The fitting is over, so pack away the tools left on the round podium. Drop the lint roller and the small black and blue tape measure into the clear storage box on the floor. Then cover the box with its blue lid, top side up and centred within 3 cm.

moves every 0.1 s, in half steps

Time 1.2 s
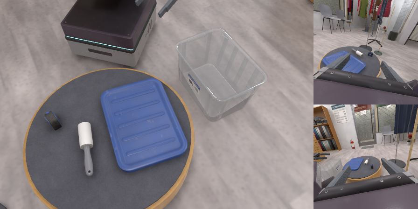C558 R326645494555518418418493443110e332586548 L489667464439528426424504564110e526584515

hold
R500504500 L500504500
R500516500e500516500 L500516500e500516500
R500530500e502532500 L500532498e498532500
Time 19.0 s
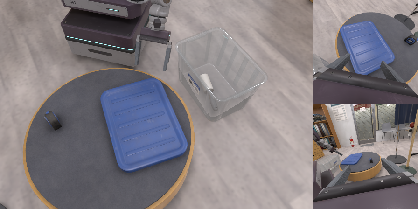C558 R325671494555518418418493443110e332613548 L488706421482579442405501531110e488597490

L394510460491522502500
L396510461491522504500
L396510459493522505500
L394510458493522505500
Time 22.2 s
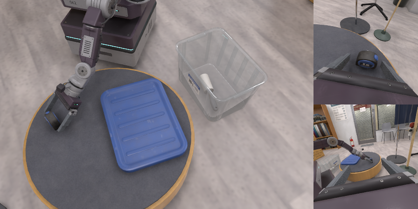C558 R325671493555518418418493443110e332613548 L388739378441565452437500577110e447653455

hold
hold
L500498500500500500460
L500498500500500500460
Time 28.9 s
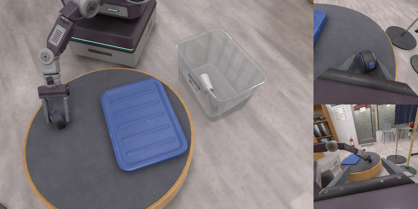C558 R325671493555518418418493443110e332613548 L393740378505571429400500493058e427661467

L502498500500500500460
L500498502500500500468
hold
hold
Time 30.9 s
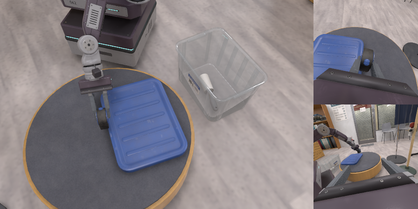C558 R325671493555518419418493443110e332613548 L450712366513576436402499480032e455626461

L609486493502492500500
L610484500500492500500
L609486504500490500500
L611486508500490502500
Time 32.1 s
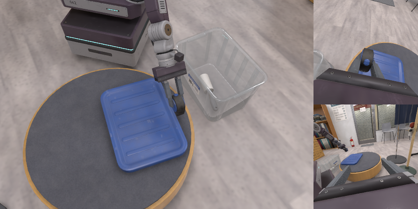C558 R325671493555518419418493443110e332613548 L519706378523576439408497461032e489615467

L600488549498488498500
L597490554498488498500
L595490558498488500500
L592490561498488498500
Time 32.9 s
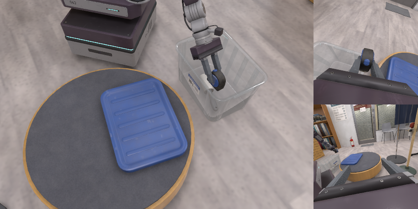C558 R326671493555518418418493443110e332613548 L558703406535573441416497446032e505609481

L575500582499486496500
L571510584498486498500
L567520583498486498500
L562540576498486498500
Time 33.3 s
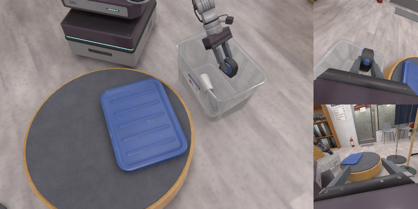C558 R326671494555518418418493443110e332613548 L571706422541572444421498439032e512609488

L557562562498488498500
L546582544500492498500
L534594523500494498500
L527602509501496496500
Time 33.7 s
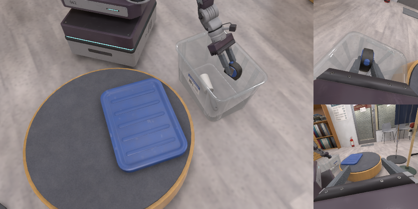C558 R326671494555518419418493443110e332613548 L582723432546571446425498434032e524620487

L520604502
L515604495500498498500
L514604493
L510604492
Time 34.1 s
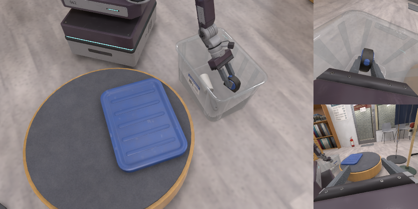C558 R326671494555518419418493443110e332613548 L587749431547571447426500433032e532640482

L508600491
L504588493
L501576494
L499562496
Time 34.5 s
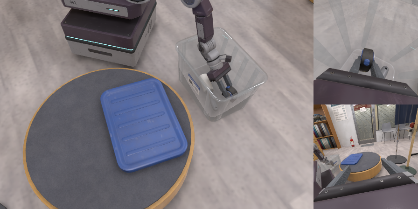C558 R326671494555518419418493443110e332613548 L588766430547571447426500433032e535659480

L496550497
L496534497
L498524498500500500528
L498512500
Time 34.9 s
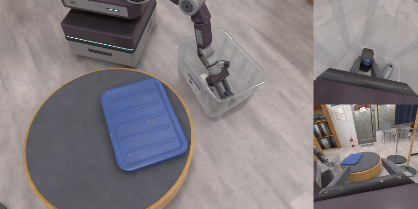C558 R326671494555518418418493443110e332613548 L588775430547571447426500433032e534669480

L498502500
hold
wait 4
L498500500
hold
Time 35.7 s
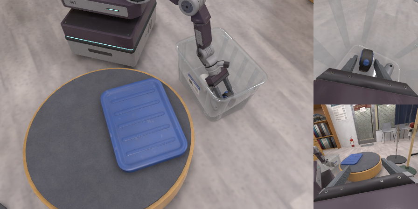C558 R326671494555518418418493443110e332613548 L587776430548571447426500433060e534669480

hold
hold
L500480500
L500458502
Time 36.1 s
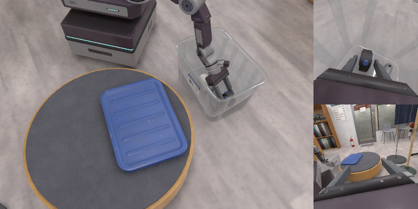C558 R326671494555518418418493443110e332613548 L587773430548571447426500433060e534667480

L500432502
L497412504
L495396505
L491390506500500500482
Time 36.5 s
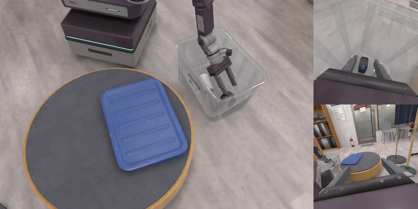C558 R326671494555518418418493443110e332613548 L586754431548570447426500433060e534650480

L489388506500500502500
L485388505
L481388504500502502500
L475390501499504504500
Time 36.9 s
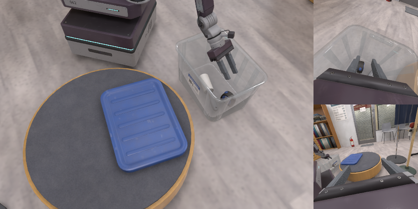C558 R326671494555518418418493443110e332613548 L582730432547571447426499433042e528627484

L466394495499504504500
L454400485499506506500
L435420467498512510500
L418444451500516512500
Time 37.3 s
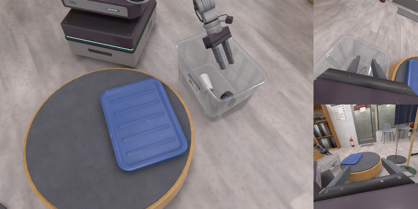C558 R326671494555518418418493443110e332613548 L573712429541572444423495437042e516611489

L408470439501518515500
L403490434501520516500
L401504433501520516500
L399512435501520516500
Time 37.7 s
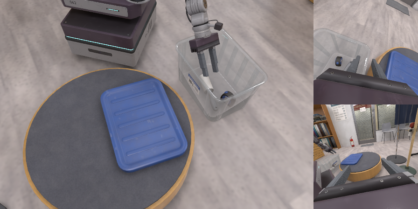C558 R326671494555518418418493443110e332613548 L553708415526576440416487447042e508607486

L397518434503520517500
L396524438503520517500
L399530443503520515500
L403536446505520515500
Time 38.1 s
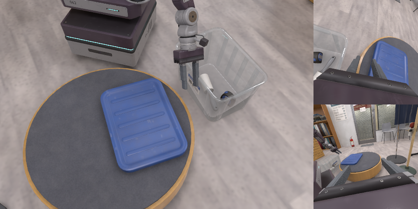C558 R325671494555518418418493443110e332613548 L529714401507580440411478461042e503610478

L416542453505516513500
L430544462504514511500
L448536473502510509500
L465526483501506504500
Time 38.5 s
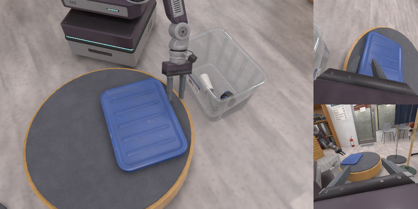C558 R325671493555518418418493443110e332613548 L515723394496582443409473468042e501617469

L482514490500504502500
hold
hold
hold
L501516496
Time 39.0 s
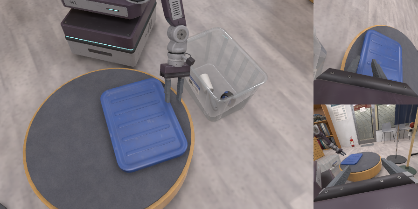C558 R325671493555518418418493443110e332613548 L514724393495582443409473469042e500619468

L500536492
L500550490
L500554490
L500548490
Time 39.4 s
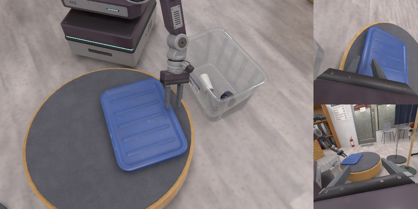C558 R325671493555518418418493443110e332613548 L514734391495582443409472469042e502626463

L502538492
L501528494
L500518498
L500508500
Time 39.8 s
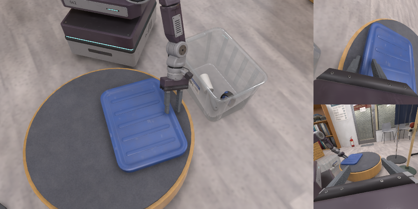C558 R325671493555518418418493443110e332613548 L514741390495582443409472469042e503632461

hold
hold
L500502500502500500460
L500502500502500500460
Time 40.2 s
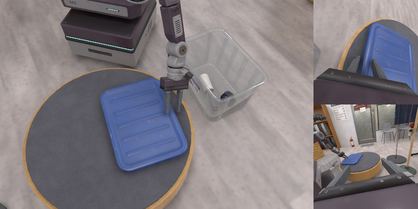C558 R325671494555518418418493443110e332613548 L514741390495582443409472469042e503632461

L500502500500500500460
L500506502500500500473
hold
hold
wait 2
